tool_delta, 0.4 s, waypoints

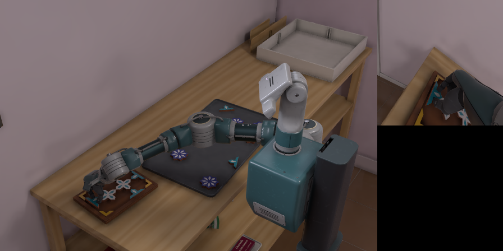R -321 1205 1276, -1 100 2, -75 -2 66, 7, tips 16 33 124, 16 63 125, 7 45 63, -10 43 56, -22 42 51. Base. Camera 2091, 0 58 82, 100 0 0

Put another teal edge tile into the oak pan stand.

R500501502500500500493t501510497i501490497m500500501r500499500l501499501 B500500500
